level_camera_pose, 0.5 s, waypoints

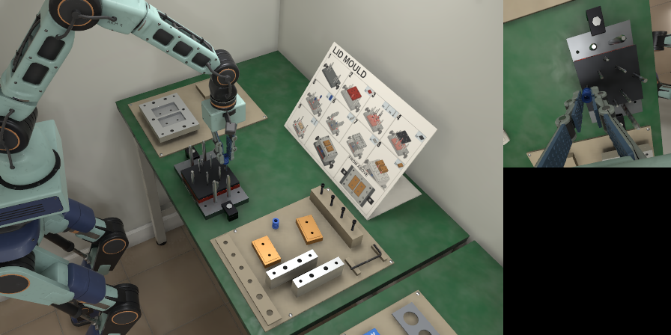R -59 964 948, 0 100 0, -87 0 -49, 16. Base. Camera 1059, 1 73 68, 100 -1 0
R485741487500600500413500451016 B500500500

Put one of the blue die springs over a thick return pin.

R485744487500600500413500451007
